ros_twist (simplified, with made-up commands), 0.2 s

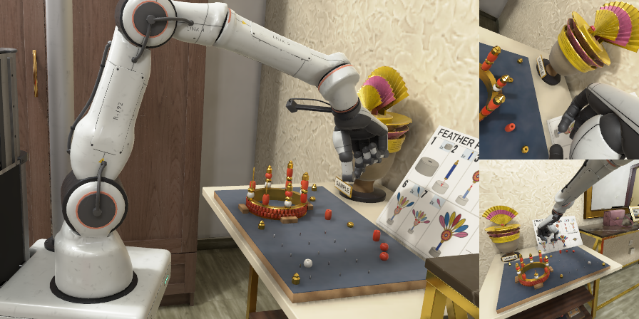R 607 293 141, 20 -11 -97, 44 90 -1, 12, tips 25 43 155, 25 90 157, 9 62 105, -14 57 94, -30 56 84. Camera 378 -963 527, -4 96 -27, 100 6 6

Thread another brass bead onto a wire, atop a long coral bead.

twist: {linear: {x: 0.052, y: -0.016, z: -0.196}, angular: {x: 0.00, y: -0.02, z: -0.01}}
gripper: {position: 0.012}
thumb: {thumb_x: 0.000, thumb_y: 0.000, thumb_z: 0.000}
index: {index_x: 0.000, index_y: 0.000, index_z: 0.000}
middle: {middle_x: 0.000, middle_y: 0.000, middle_z: 0.000}
ring: {ring_x: 0.000, ring_y: 0.000, ring_z: 0.000}
little: {little_x: 0.000, little_y: 0.000, little_z: 0.000}
